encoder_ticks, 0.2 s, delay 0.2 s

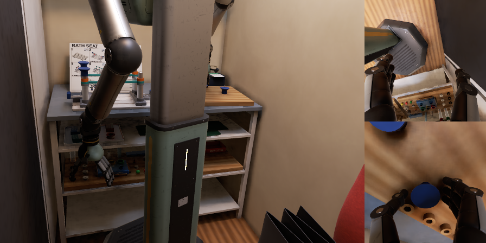R joints 72 64 -124 60 -42 15 -15, 424 -633 851, 0 -1 -100, -34 94 -1, 73, tips 0 -46 145, 23 44 147, 0 44 147, -23 44 147. L joints -48 1 0 95 0 -47 -131, 75 250 670, 0 2 -100, 66 75 2, 126, tips 0 76 145, 23 -74 147, 0 -74 147, -23 -74 147. Torso joints 909. Base. Camera -900 644 1301, 71 -61 -35, -63 -78 6
2872,2780,636,2728,1574,2219,1875,73,0,-46,145,23,44,147,0,44,147,-23,44,147,1502,2063,2052,3131,2049,1509,558,126,0,76,145,23,-74,147,0,-74,147,-23,-74,147,909,0,0,2048

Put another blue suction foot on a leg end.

2867,2778,637,2726,1580,2218,1877,70,0,-44,145,23,43,147,0,44,147,-23,43,147,1502,2063,2052,3131,2050,1509,558,126,0,76,145,23,-74,147,0,-74,147,-23,-74,147,910,0,0,2048
